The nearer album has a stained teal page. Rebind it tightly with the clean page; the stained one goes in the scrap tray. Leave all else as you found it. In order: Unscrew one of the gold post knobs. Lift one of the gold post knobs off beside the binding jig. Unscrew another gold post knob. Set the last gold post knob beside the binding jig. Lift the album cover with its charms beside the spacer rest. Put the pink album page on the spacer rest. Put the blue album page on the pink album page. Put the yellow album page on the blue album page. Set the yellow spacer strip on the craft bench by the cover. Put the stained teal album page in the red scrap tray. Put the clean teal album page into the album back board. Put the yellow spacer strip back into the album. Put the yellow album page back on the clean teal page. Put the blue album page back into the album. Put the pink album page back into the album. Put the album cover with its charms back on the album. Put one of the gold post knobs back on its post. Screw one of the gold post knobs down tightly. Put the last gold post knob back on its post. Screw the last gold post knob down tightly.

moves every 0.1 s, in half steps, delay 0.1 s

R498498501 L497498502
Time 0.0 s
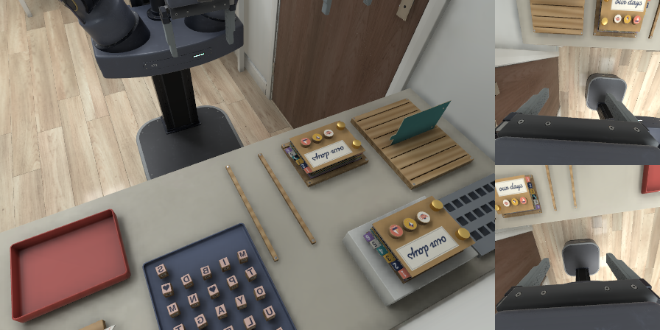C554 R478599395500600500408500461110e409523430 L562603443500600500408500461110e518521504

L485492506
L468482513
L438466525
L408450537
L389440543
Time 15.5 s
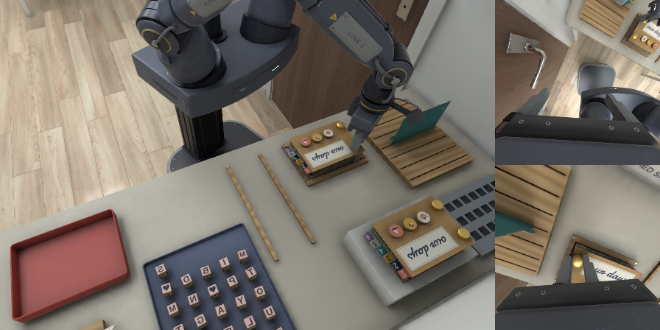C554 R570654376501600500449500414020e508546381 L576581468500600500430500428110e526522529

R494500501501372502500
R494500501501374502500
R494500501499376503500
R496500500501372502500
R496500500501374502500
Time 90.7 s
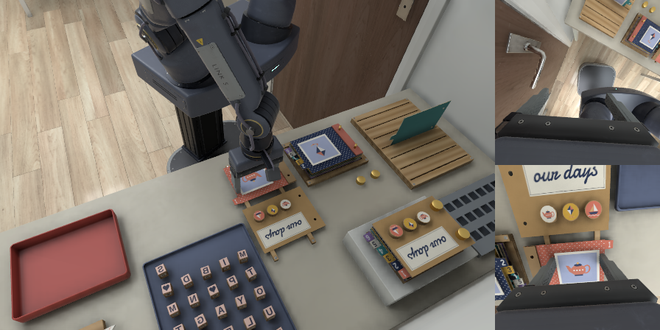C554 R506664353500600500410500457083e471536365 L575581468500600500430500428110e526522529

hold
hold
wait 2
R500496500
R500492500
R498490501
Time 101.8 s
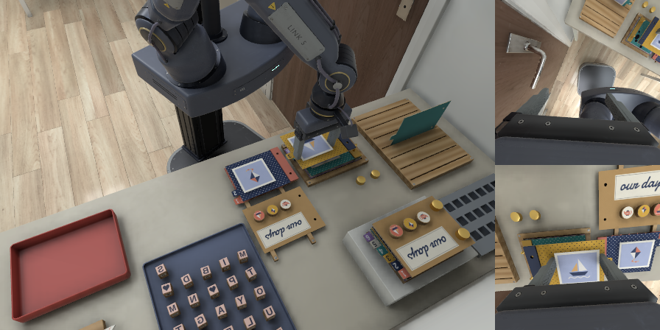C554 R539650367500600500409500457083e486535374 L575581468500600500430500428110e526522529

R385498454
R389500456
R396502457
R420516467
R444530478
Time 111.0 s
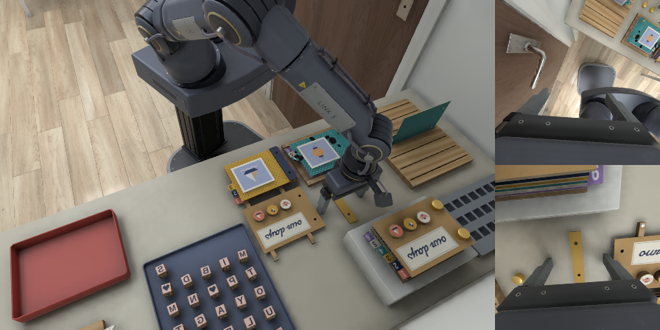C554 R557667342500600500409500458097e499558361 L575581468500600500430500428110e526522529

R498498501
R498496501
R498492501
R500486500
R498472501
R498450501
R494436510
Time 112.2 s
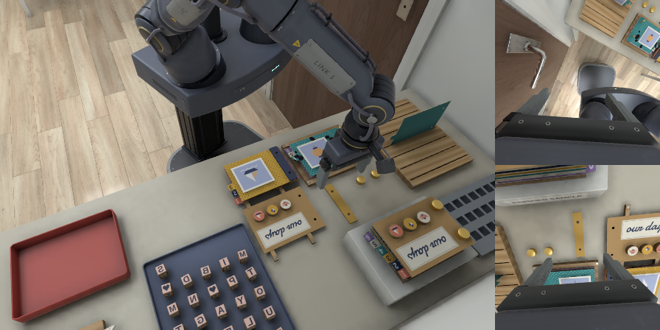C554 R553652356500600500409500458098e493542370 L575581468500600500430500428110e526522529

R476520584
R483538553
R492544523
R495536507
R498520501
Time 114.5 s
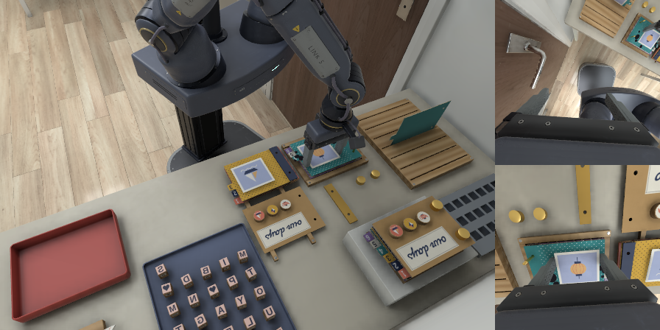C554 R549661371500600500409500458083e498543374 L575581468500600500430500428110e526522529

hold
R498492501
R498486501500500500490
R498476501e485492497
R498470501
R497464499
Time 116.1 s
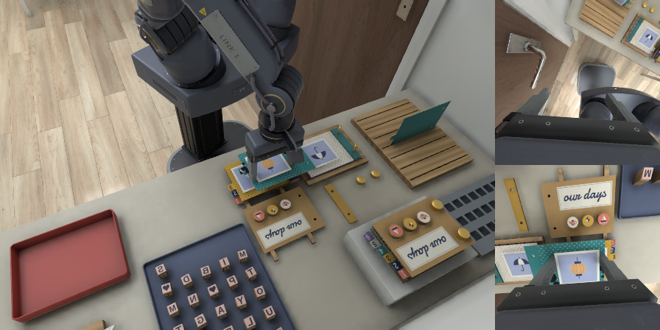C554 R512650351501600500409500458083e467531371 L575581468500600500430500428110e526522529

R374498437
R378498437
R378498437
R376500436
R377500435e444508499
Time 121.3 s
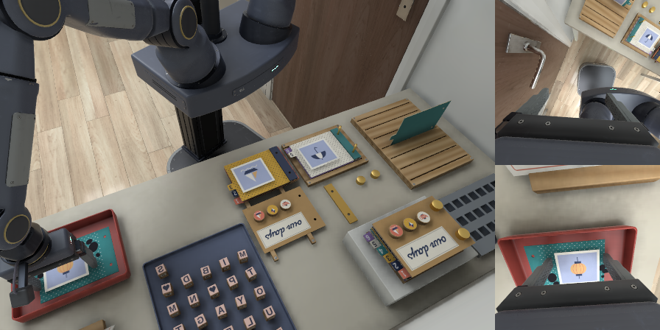C554 R410665298500600500409500458098e422555356 L575581467500600500430500428110e527522529

Re460514515
Re460516515
Re460518515
Re460520515
Re460524515
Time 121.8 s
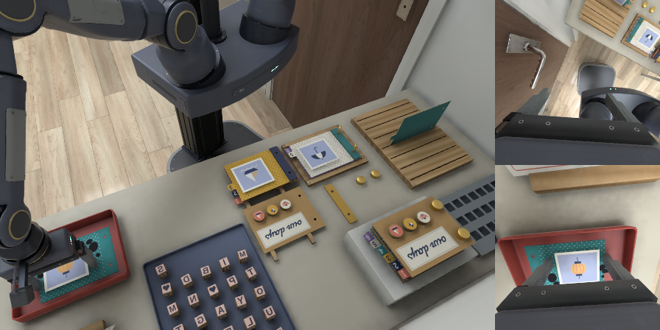C554 R410665298500600500409500458098e411559361 L575581468500600500430500428110e527522529

Re460528515
Re460530515
Re462532514
R501496502e469526515
R501490502
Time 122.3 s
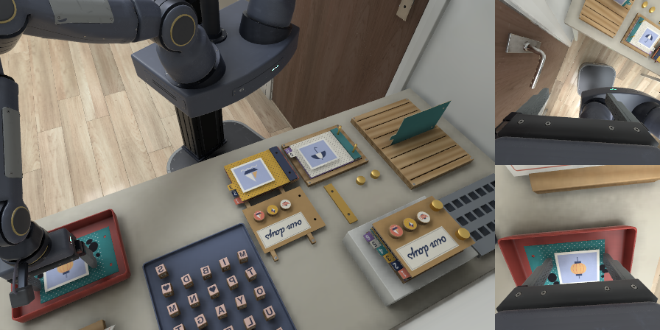C554 R410665298500600500409500458098e401566365 L575580468500600500430500428110e527522529

R501480502
R501472502
R501458502
R501442502
R511426508496492497500
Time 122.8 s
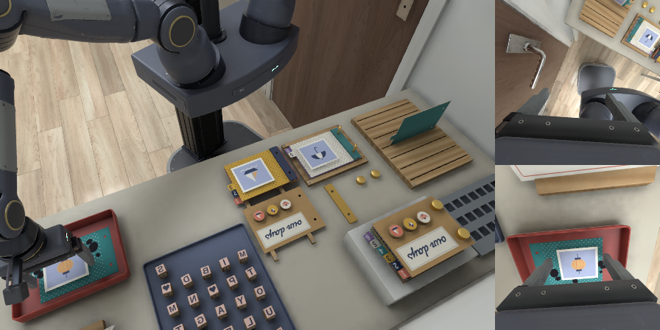C554 R410660298500600500409500458098e400564367 L575581468500600500430500428110e527522529

R531424519491480496500
R561440535483464494500e501438555
R592466550474446494500e498440563
R611488560468436495500e502444561
R621496566462430498500e510446556
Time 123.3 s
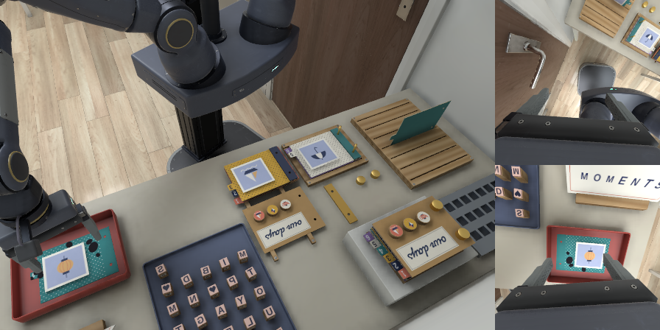C554 R421645304505599489422497438098e401550378 L575581468500600500430500428110e527522529

R621498566462432501500
R622498567459432504500
R604498556464442506500
R570498539475462505500
R542498522485478502500
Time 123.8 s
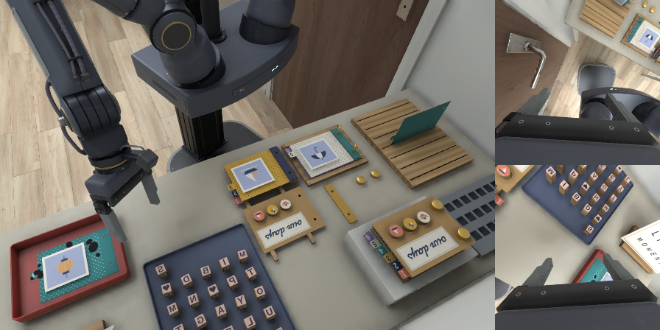C554 R450644319516591463469469410098e409536387 L575581468500600500430500428110e527522529

R529500516489484501500
R528500517489484504500e532482496
R528498517489486504500e532484496
R530498518489486504500e523490496
R529500518490484503500e500502496
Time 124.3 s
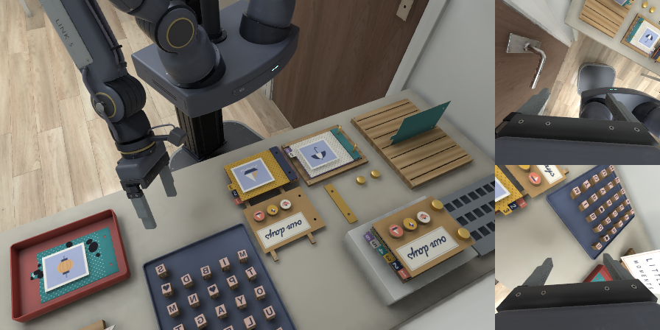C554 R459644324521587455485457411098e419530387 L575581468500600500430500428110e527522529

R539502524485478506500e468522492
R561500535475468512500e441548476
R586494544463458516500
R602490551456454520500
R609492556452452524500
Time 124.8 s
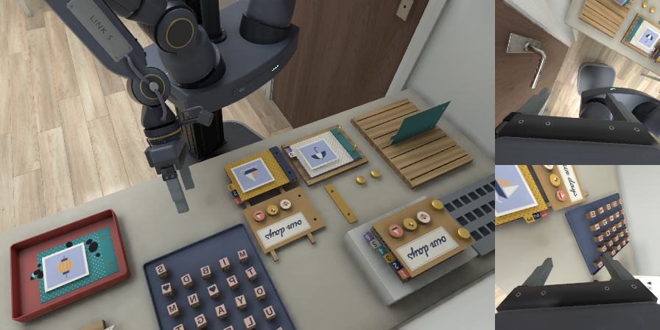C554 R473644332525580445510442419098e411537382 L575580468500600500430500428110e527522529

R607494557451454527500
R603494557451458527500
R594492553454464528500
R594492553453468531500
R593492552453470531500e715590431
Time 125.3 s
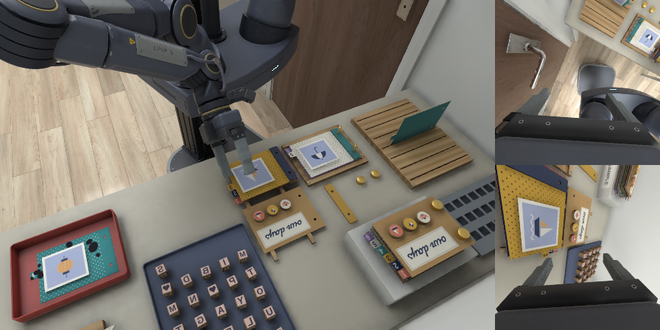C554 R499643346534560428550423460098e429564348 L575581468500600500430500428110e526522529

R587492550456474529500e706574471
R578492546460478527500e683554504
R572494543463482528500e675516536
R572494543463484528500e680468574
R575492545461484529500e682440610
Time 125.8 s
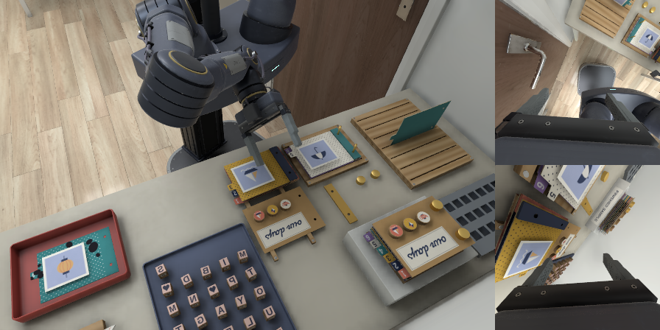C554 R523642359539539417576435504098e488577346 L575581468500600500430500428110e526522529

R576490547459484529500e659446627
R578490550457486530500e632466626
R594494558451488539500e626474657
R609494568446488543500e614474686
R618494572449492540500e588488680
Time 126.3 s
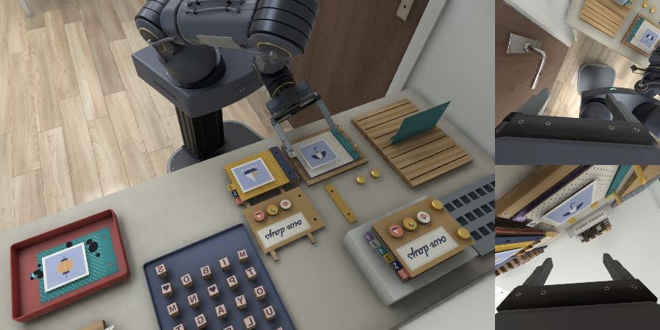C554 R542641370541519411587463532098e518569373 L575581468500600500430500428110e526522529

R619496571457494533500e561500668
R619506567471498523500e540504663
R620510564484498513500e523508649
R620516564e517530605
R620518559
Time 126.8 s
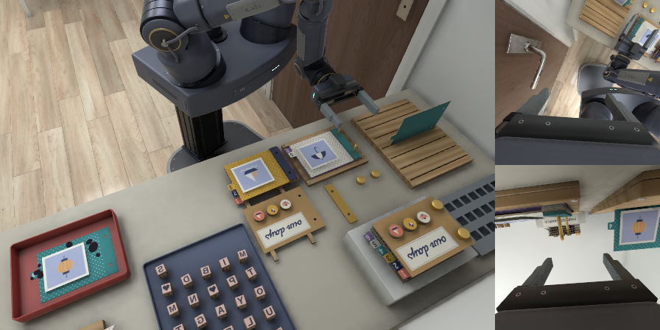C554 R572641387541500409591500541098e534568417 L576581468500600500430500428110e526522529

R609518552
R590514544
R564510533
R544506521
R521504509
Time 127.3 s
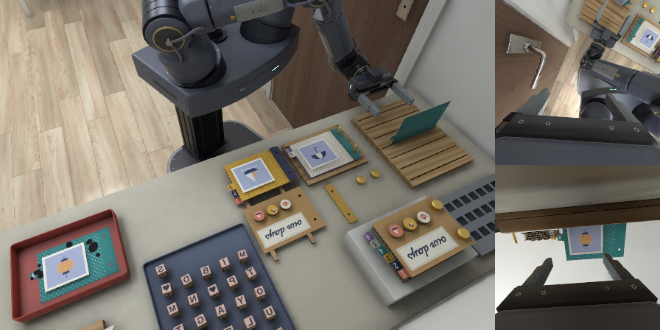C554 R598645399541500409591501541098e537580429 L576581468500600500430500428110e527522529

hold
hold
hold
hold
hold
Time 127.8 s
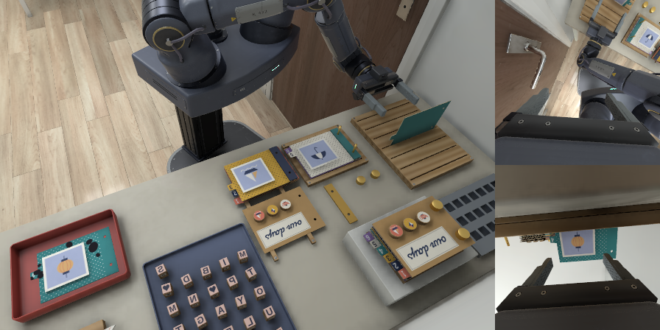C554 R601646401542500409591500542098e537582430 L576581468500600500430500428110e526522529

R495498498
hold
hold
R497498499
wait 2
R502500495499500498500
R507500484496500497500
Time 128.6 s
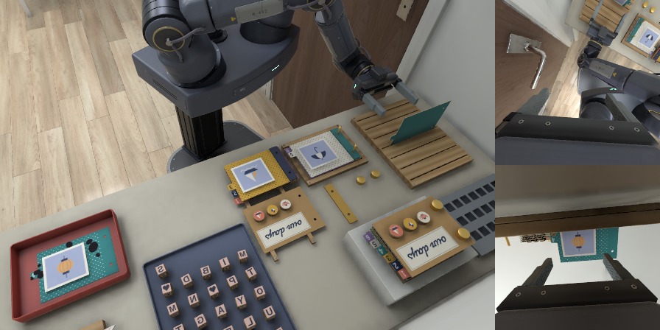C554 R601646400542500409591500542098e537582430 L576581468500600500430500428110e527522529

R514500472
R520500462497500499500e504514479
R521498459497500499500e506516474
R518498463
R511496471
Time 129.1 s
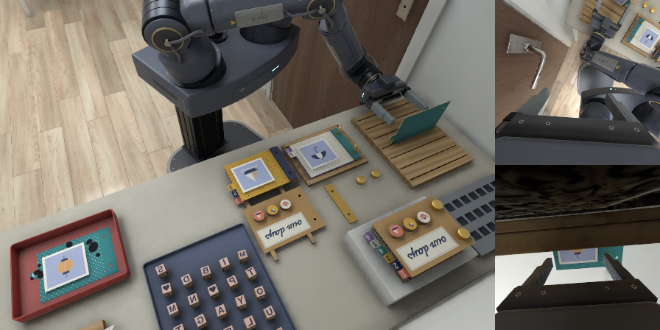C554 R605646392542497409591500542098e538585426 L576581468500600500430500428110e527522529

R505498484
R502498492
hold
R497498499
hold
R497498499500500500479
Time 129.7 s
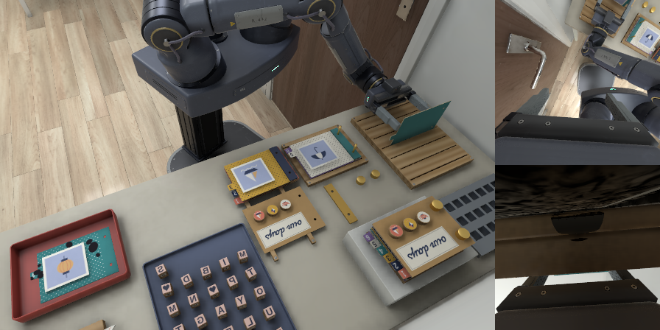C554 R607646389542497409591500542098e538585424 L576581468500600500430500428110e526522529

hold
R497496499
hold
hold
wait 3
R498490501500500500490
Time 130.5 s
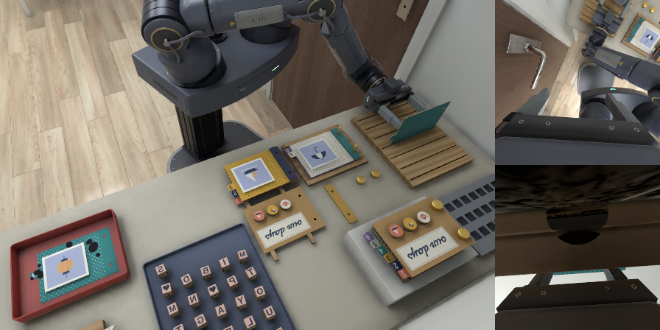C554 R607646389542497409591501542083e538585424 L576581468500600500430500428110e526522529

R498482501
R498472501
R496466500
R493454499
R489448497505502502500
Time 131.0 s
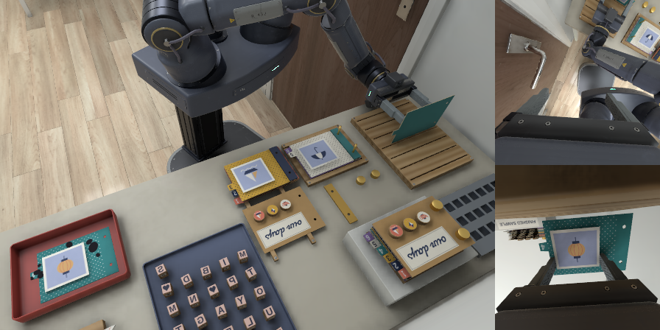C554 R607640389542498409591501542083e538581424 L576581468500600500430500428110e526522529

R469458490518502508500
R445476483534500516500
R410498474553500526500e443386406
R387512469569502533500
R372518468578502537500
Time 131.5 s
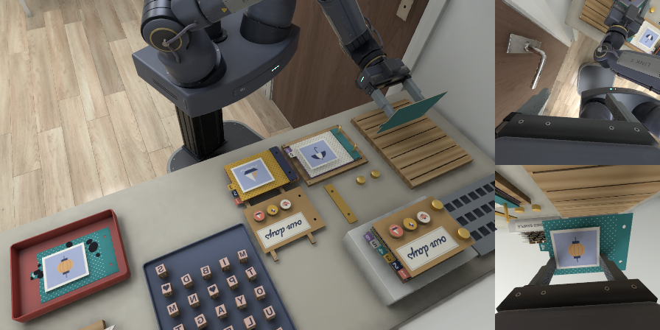C554 R590635384539536415591501542083e525553406 L576581468500600500430500428110e526522529

R368518472579502536500
R365518474580502538500
R364516477580500538500
R368512480578500537500e356476385
R373508481577500535500
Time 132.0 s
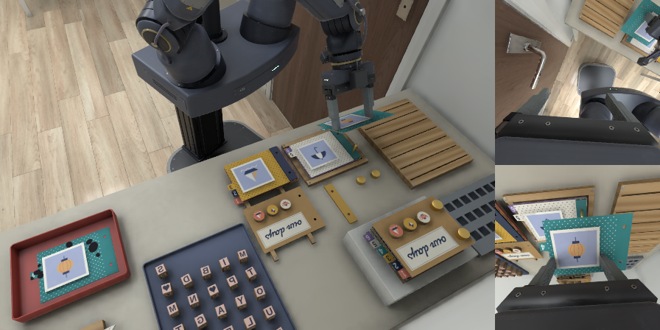C554 R561638379521586454590501543083e499538382 L576581468500600500430500428110e526522529

R391512485568500531500
R411518488555500525500
R443536495534500516500
R470552499518500508500
R489554501507500505500
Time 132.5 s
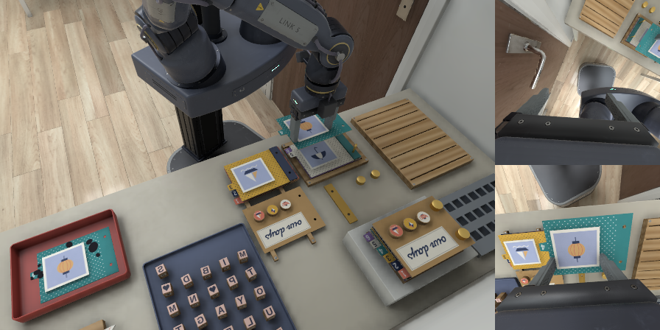C554 R539644376501600498590500543083e475540363 L575581468500600500430500428110e526522529

R497538499
R498518501
hold
hold
hold
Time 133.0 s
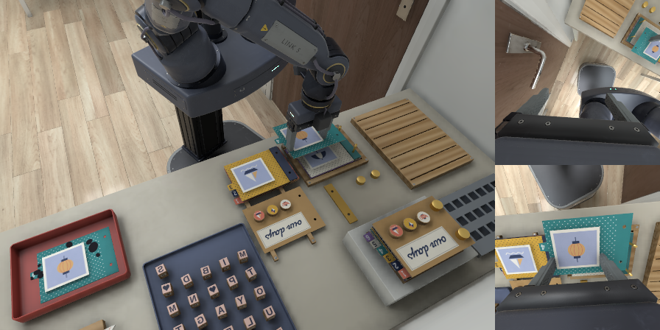C554 R538651376499600500590501543083e478545360 L575581468500600500430500428110e526522529

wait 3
R510498494
R523498487
R533500482
R538500481
R536500482
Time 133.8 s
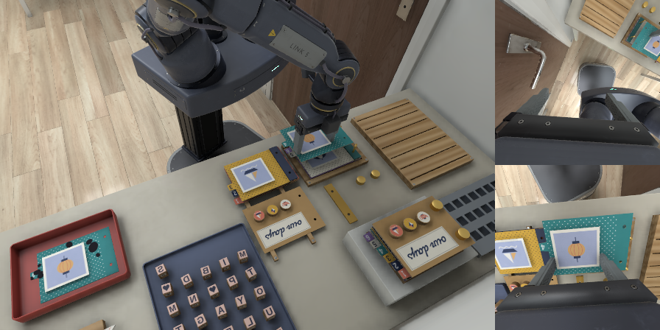C554 R543651373499600500590501543083e481547359 L576581468500600500430500428110e526522529

R531500485
R519502489499500498500
R510504494
R503506498
R500506500
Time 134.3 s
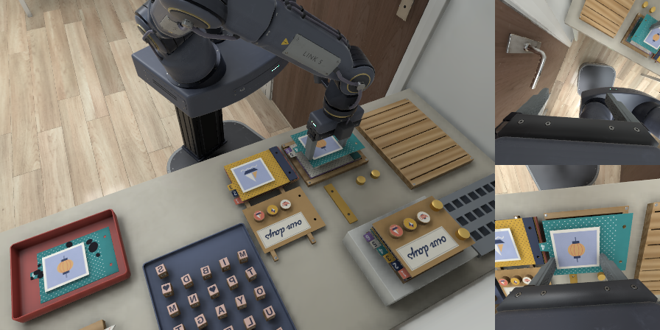C554 R549652370500600499590500543083e485550358 L575581468500600500430500428110e526522529

R498506501
R498508501
R498508501
R498506501
R498506501
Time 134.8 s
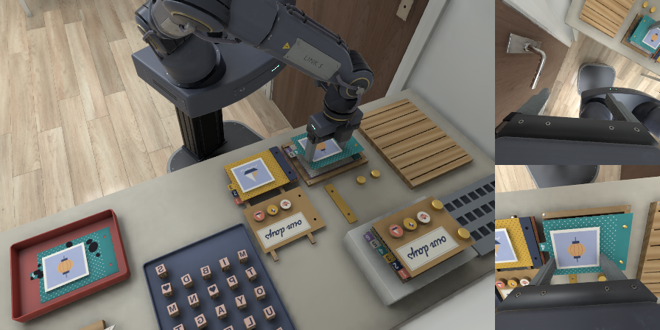C554 R549654370500600499590500543083e486551358 L575581468500600500430500428110e526522529

R498506501
hold
hold
hold
R498498501
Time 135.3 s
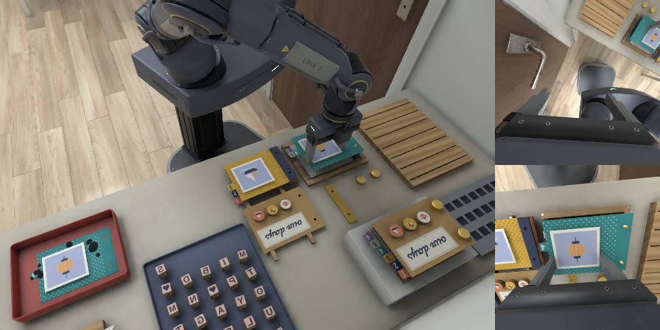C554 R549655370501600500590499543083e485552357 L575581468500600500430500428110e526522529

R498492501
hold
R498498501499500498500
R498504501
R498504501
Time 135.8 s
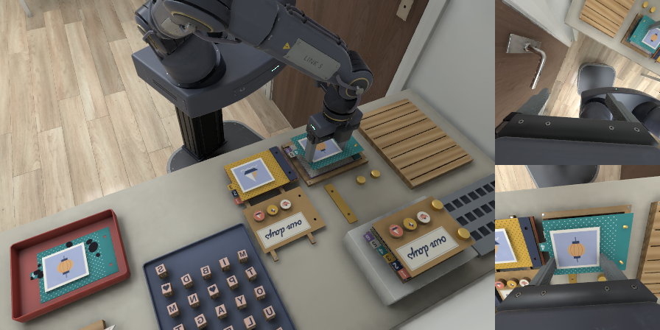C554 R549655370501600499590500543083e486551358 L575581468500600500430500428110e526522529

R498504501
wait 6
R499498503
hold
hold
hold
R498508501
R498516501
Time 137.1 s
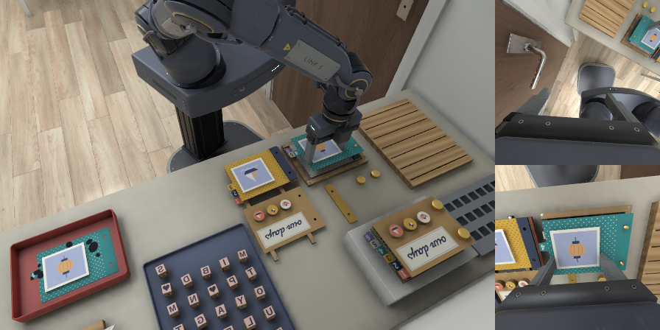C554 R549656370501600499590500543083e486551358 L575581468500600500430500428110e526522529

R498522501
R498520501
R500516500
R500510500
hold
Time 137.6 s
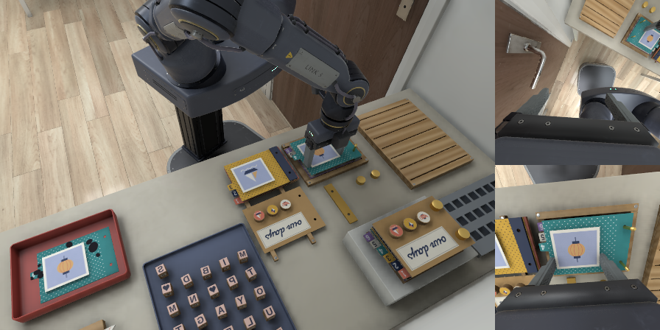C554 R549661370501600499590500543083e488554357 L575581468500600500430500428110e526522529

hold
R498502501500500500515
hold
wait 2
R496502500
hold
